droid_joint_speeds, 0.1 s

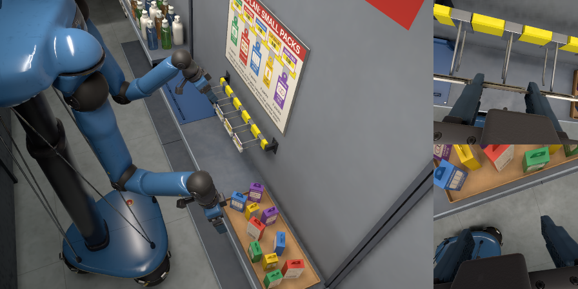R joints 45 2 122 11 -111 -34, 377 -459 987, 29 -3 -96, -10 -99 0, 94. L joints -28 13 121 -13 -105 25, 524 34 1077, 53 -4 -85, 4 -100 7, 59. Torso joints 751. Base. Camera 142 -951 1988, 26 60 -76, 94 -35 4

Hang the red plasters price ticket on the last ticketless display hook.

[0.01, -0.01, 0.01, 0.00, 0.00, 0.00, 0.00, -0.18, 0.02, -0.15, -0.32, -0.03, 0.04, 0.47, 0.000, 0.000, 0.000, 0.00]
